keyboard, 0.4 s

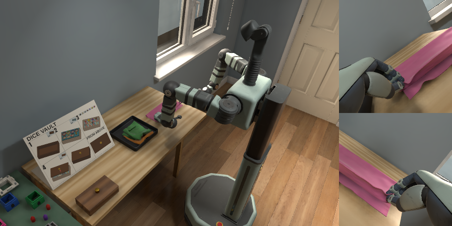R 171 1164 1620, -51 85 -13, -78 -38 50, 0, tips 14 36 103, 19 43 105, 4 41 104, -8 36 47. L 21 1167 1405, -6 86 50, 71 39 -58, 0, tips 14 -37 102, 19 -45 105, 6 -44 104, -9 -36 47. Base. Camera 1194, 5 62 79, 100 -8 0

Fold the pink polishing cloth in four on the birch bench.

R> d7 f6 s3 i1 j1 L> d7 f4 s4 i1 j2
